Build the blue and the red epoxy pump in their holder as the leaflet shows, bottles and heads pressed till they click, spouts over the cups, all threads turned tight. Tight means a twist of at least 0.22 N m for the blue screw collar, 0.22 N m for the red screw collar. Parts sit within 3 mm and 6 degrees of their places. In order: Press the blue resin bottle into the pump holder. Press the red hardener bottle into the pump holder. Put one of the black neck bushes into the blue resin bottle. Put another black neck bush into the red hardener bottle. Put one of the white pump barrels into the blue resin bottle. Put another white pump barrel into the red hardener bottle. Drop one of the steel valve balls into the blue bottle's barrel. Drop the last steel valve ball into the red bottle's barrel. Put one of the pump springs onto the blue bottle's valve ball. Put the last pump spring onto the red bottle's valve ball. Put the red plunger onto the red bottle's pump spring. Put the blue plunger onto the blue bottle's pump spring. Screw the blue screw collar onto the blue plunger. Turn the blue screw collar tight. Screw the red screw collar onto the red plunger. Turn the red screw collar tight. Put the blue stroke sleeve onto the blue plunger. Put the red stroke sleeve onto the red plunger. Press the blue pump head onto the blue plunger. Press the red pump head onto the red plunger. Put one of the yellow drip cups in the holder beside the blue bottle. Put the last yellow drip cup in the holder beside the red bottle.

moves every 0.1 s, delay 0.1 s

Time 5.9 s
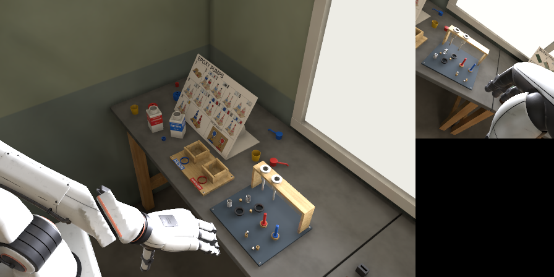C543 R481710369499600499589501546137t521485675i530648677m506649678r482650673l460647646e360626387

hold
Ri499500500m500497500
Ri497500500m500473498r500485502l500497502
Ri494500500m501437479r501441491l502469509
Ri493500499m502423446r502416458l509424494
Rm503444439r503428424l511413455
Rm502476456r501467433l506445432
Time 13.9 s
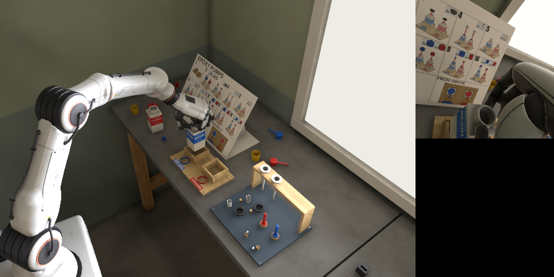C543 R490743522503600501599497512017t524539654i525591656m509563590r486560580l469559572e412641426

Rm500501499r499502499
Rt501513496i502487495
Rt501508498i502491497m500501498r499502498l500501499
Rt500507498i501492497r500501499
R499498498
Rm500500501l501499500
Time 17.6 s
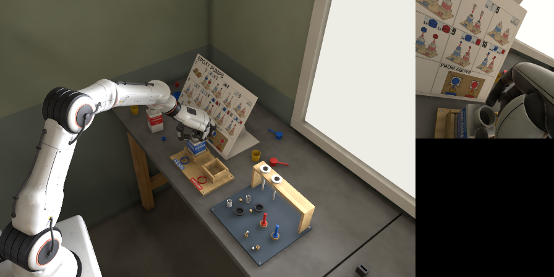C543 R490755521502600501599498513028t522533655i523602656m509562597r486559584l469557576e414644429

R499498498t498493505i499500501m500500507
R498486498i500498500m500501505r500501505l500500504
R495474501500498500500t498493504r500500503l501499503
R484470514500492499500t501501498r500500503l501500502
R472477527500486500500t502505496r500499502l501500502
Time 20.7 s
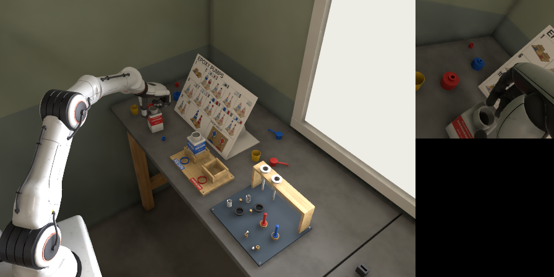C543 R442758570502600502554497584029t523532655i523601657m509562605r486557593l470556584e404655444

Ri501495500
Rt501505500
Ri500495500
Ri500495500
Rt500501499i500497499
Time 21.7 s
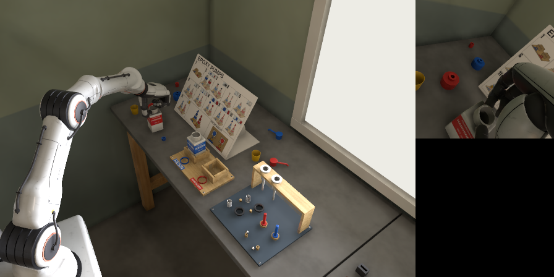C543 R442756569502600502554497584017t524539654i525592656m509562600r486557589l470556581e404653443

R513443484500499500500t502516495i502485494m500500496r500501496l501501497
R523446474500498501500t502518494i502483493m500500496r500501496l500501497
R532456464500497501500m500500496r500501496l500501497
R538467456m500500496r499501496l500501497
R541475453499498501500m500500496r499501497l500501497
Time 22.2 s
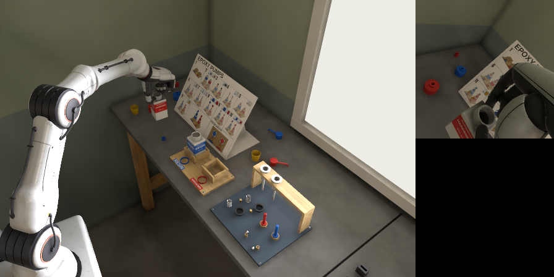C543 R454730557502600503552496586017t524539655i524591656m509562594r486558583l470558575e406639427

R543481452499497500500
R545485450499497500500m500501497r500502498l500501498
R545488449499497501500
R545490449499497501500
R545493450499497500500
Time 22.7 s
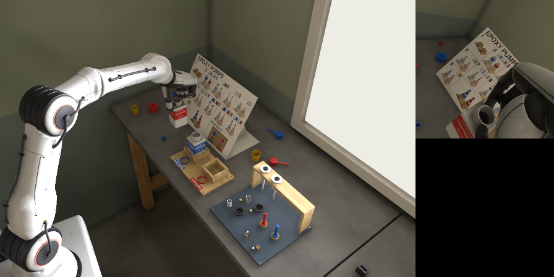C543 R477721531501600503547497588017t524539655i524591656m509563589r486560580l469559572e411631411

R545495449499497500500
R544501450
R544510450499498500500
R539524456499497500500
R531540464
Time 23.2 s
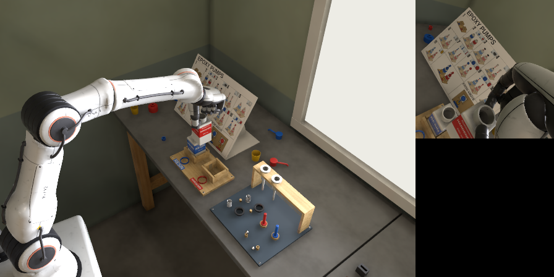C543 R501723504501600503542497591017t524539655i524591656m509563589r486560580l469559572e418631403

R521547475500499500500
R510542487
R503528495
R499512498
hold
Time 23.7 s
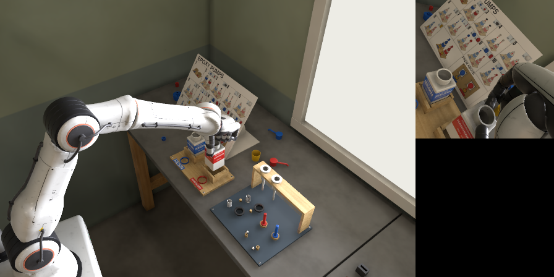C543 R509744495500600503541497591017t524539655i524591656m509563589r486560580l469559572e426635405

hold
hold
R500501499499501499500
R501504499498501499500
R501507499
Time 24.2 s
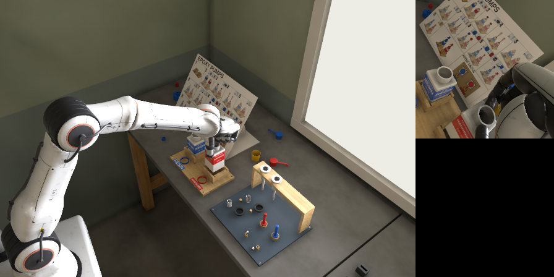C543 R509744495501600502541498591017t524539655i524591656m509563589r486560580l469559572e425635405

R500510499
R499516499
R499522499
R499521499
R499515499
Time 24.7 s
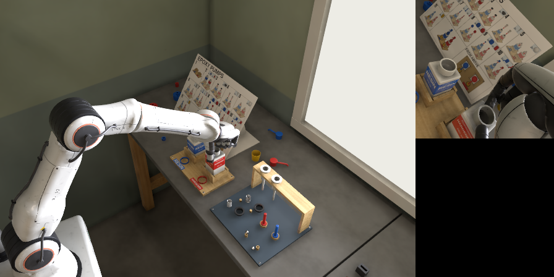C543 R509754495501600500542499591017t524539655i524591656m509563589r486560580l469559572e429638408

R500511499
R499511498
R499512498
R499510499
R499505499
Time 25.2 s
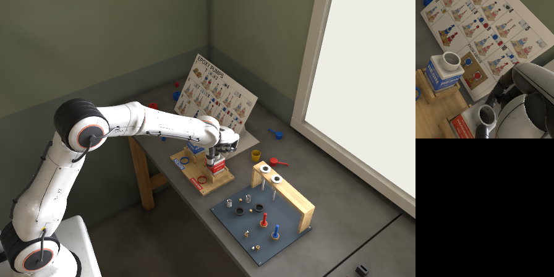C543 R509756495502600501542498591017t524539653i525591655m509563589r486560580l469559572e429638408

R499500498
R499499498
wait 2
Rt501509497i502491497
Rt500500499i500499500
Rt500499500i500501500
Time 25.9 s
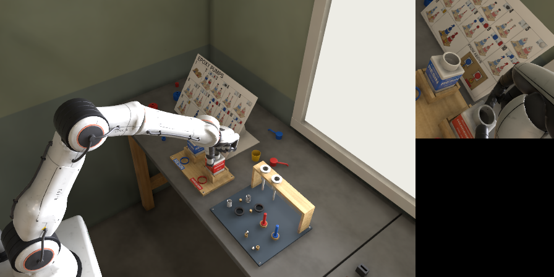C543 R509756495502600501542499591018t524538654i525592656m509563589r486560580l469559572e429638408

Rt500499500i500501500
Rt500498500i500502500
Rt500497500i500502500
Rt499493502i499508500m500499506r500500504l501498504
Rt498492503i498510500m500499508r500498505l500498505
Ri498510501m500501510r500496506l501498509
Rt498494503i499503500m500500509r500498507l501498506
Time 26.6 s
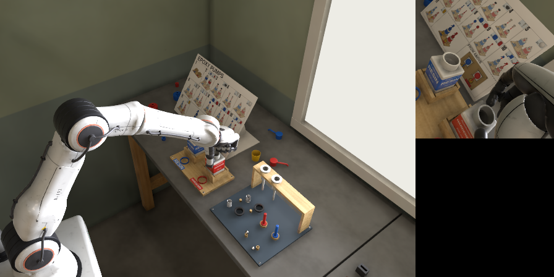C543 R509755495502600501542499591030t523532655i523603656m509563597r486558585l469557577e429638408

R500493498t499494503i500498500m500499508r500499506l500500504
R500479497r500501505l500500503
R505473488500496500500t501500500m500500503r500500503
R512479472500489501500t501504497m500500501r500500503
R519494458500483502500t501505497l501499502
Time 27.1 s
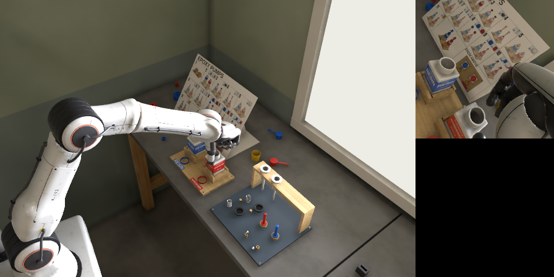C543 R510748491502600500537499593033t523528658i523602656m509562605r486557592l469556583e427636406

R523504451500480502500
R523514448500479502500t500501499
R524522447500479502500
R523530448499480503500
R523535450499480503500
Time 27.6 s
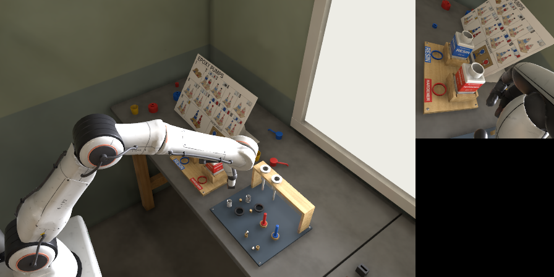C543 R523756463499600500496500600029t523532655i523601656m509562605r486557594l470555585e444645397

R519534458499483502500
R513530469499488501500
R507521481498493501500
R502509492
R500501498
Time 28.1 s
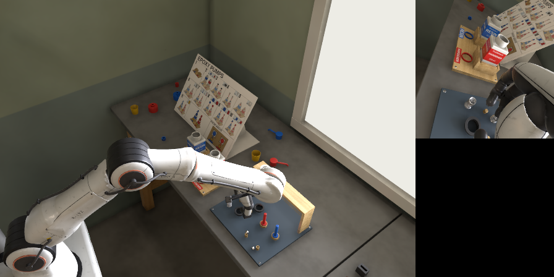C543 R530769449496600499477500597029t523532655i523601656m509562605r486557594l470555585e456656394

hold
hold
R499509500
R499518500
R499520500
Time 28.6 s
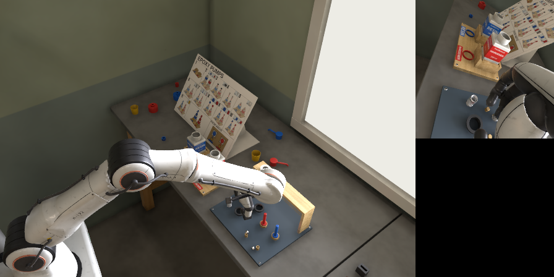C543 R530773449496600498477501597029t523532655i523601656m509562605r486557594l470555585e458658395

R500516500
R500513499
R499511499
R499506499
hold
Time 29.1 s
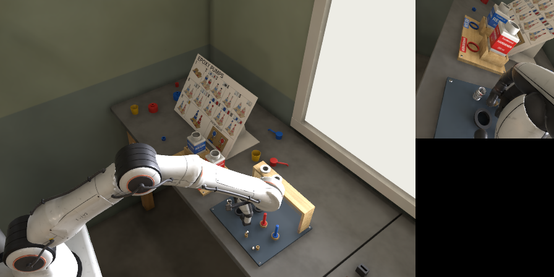C543 R530780449496600498477501597029t523532655i523601656m509562605r486557594l470555585e460662395

hold
hold
Rt501508500i500495500
hold
hold
Ri500495500
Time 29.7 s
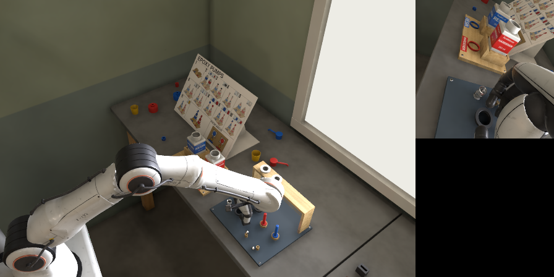C543 R530780449496600498477501597019t524539655i524597656m509562605r486557594l470555585e460662395

Rt500501500
Rt500501500i500495500
Rt500502500i500499500
Rt500499499i500499499l500500499
Rt500501499i500497499m500500497r500501497l500501497
Rm500500495r500500496l501500496
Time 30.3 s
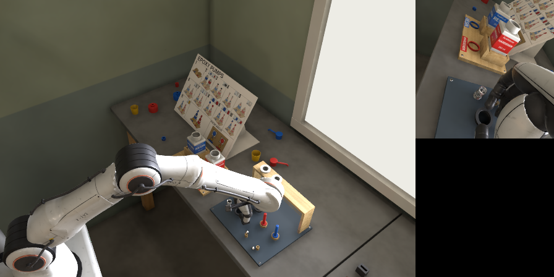C543 R530780448496600498477501597017t524539654i524593656m509562605r486557594l470555584e460662395

R499491500t501503499i501496499r500500496l501501496
R499475500t501504499m500500495r500500496l501501496
R496460505m500500496r499501496
R491450513500502500500t500505499i500496499m500500496r499501496l500501497
R486450524500504501500t500506499m500500496r500501496l500501497
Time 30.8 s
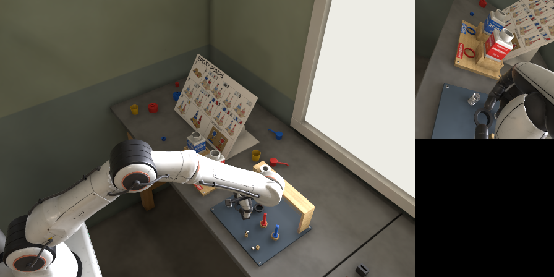C543 R529771449497600499477501597016t524540654i525591656m509562598r486557588l470557579e456657395

R480455534500505503500t501506498i501495499m500500496r500501496l500501497
R476466541499506504500t501507498m500500496r500501496l500501497
R474473546499507503500i501494498m500501497l500501497
R472479548500507503500t501506498m500501497r499501497
R471483549501507503500m500502498r499502498
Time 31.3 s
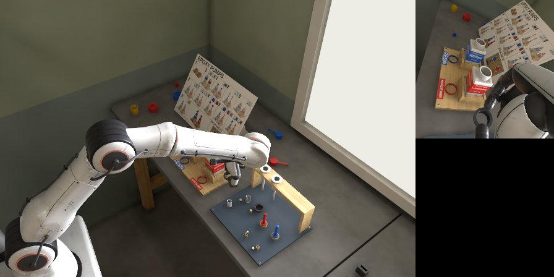C543 R517748471492600498489501599015t524540655i525591656m509562591r486559581l469559574e442645402

R471485549501507503500
R471487550501508503500
R472488551501508503500
R471491551501508502500
R471497550501508502500
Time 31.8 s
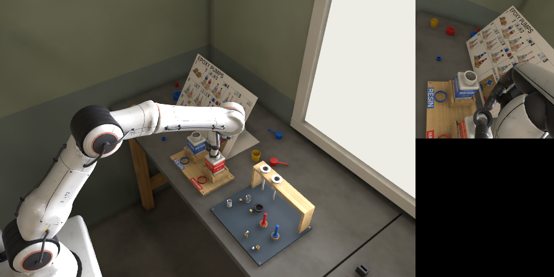C543 R502741500486599499503502600016t524540655i525591656m509564590r485560580l469559573e435643411

R471504549502507502500
R476511541502506502500
R484516528502505501500
R492515514
R497507504502501500500
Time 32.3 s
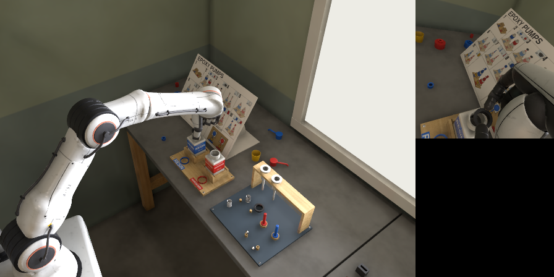C543 R489746521482598501514502599016t524540655i525591656m509564590r485560580l469559573e432646420

hold
hold
hold
R501499498499500500500
R502499498496500501500
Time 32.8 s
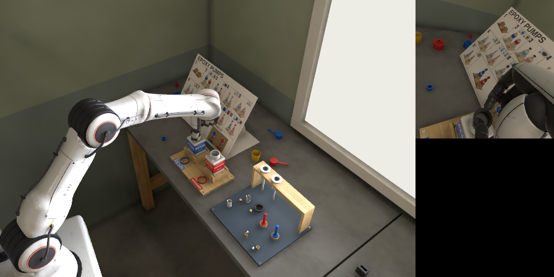C543 R489747522482598502515500599016t524540655i525591656m509564590r485560580l469559573e432646420

R502500499495500501500
R501502499
R500502499
R499503498
R499505498
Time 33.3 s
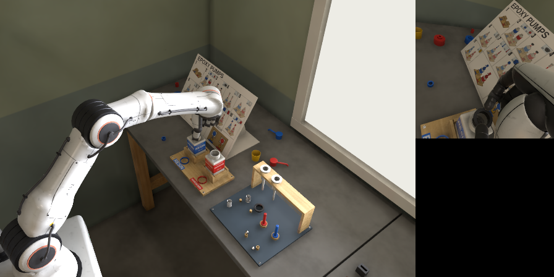C543 R490748522481598497515506599016t524540655i525591656m509564590r485560580l469559573e433648421

R500505499
R500503499
hold
hold
hold
